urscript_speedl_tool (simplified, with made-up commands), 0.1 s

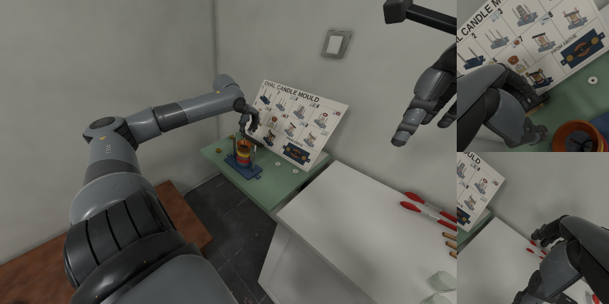R 304 149 254, 0 100 0, 77 0 64, 96, tips 17 -13 122, 29 106 124, 6 107 125, -18 107 121. L 83 389 623, 1 100 -2, -75 0 -66, 34, tips 17 -21 124, 26 -72 125, 6 -71 125, -13 -41 66. Camera 543, 0 63 78, 100 0 0

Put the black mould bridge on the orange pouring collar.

right: speedl(in_tool([0.000, 0.000, 0.000, 0.00, 0.00, 0.00]), a=5)
right: rq_move(0)
right: set_thumb([0.000, 0.000, 0.000])
right: set_index([0.000, 0.000, 0.000])
right: set_middle([0.000, 0.000, 0.000])
right: set_ring([0.000, 0.000, 0.000])
left: speedl(in_tool([-0.135, -0.196, -0.003, 0.00, 0.00, 0.00]), a=5)
left: rq_move(176)
left: set_thumb([0.000, -0.025, 0.000])
left: set_index([0.000, 0.000, 0.000])
left: set_middle([0.000, 0.000, 0.000])
left: set_ring([0.000, 0.000, 0.000])
